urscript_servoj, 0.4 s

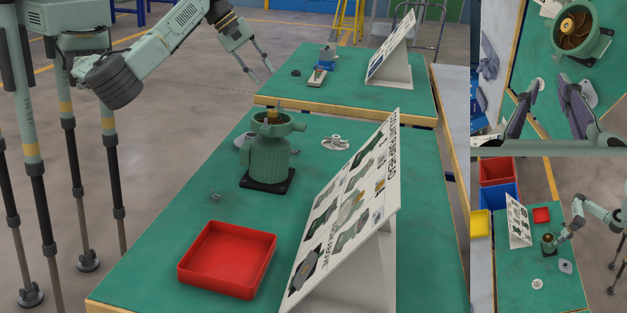R joints 30 96 -58 124 -103 98 137, 658 241 257, 57 28 -77, -53 -59 -60, 34. Torso joints 582. Base. Camera 1318 -735 585, -54 71 -44, 79 62 3
servoj([0.5299, 1.6732, -1.0042, 2.1720, -1.8036, 1.7121, 2.3890])
rq_move(182)
set_torso([0.582])
set_base([0.000, 0.000, 0.0000])

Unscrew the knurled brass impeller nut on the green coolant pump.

servoj([0.5389, 1.8406, -1.1068, 1.7824, -1.4628, 1.7434, 2.6092])
